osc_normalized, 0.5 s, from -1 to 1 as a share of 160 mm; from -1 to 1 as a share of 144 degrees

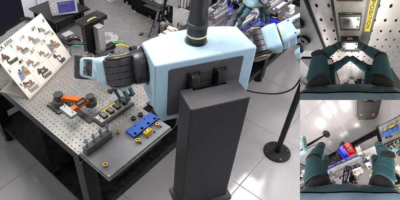R 290 -348 496, 0 0 -100, 0 100 0, 112, tips 19 -66 131, 19 66 131, -19 66 131, -19 -66 131. L 519 131 38, 7 -14 -99, 87 49 -1, 32, tips 18 24 130, 19 -24 131, -19 -6 126, -19 6 125. Base. Camera -758 396 1180, 71 -22 -67, -30 -95 0

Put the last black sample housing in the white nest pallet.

[0.000, 0.000, 0.000, 0.000, 0.000, 0.000, -1.00, 0.000, 0.000, 0.000, 0.000, 0.000, 0.000, 0.000, 0.000, 0.000, 0.000, 0.000, 0.000, 0.001, -0.003, -0.024, 0.000, 0.000, 0.000, 0.69, 0.006, 0.007, 0.010, 0.000, 0.007, 0.000, 0.000, 0.000, 0.000, 0.000, 0.000, 0.000, 0.000, 0.000, 0.000]
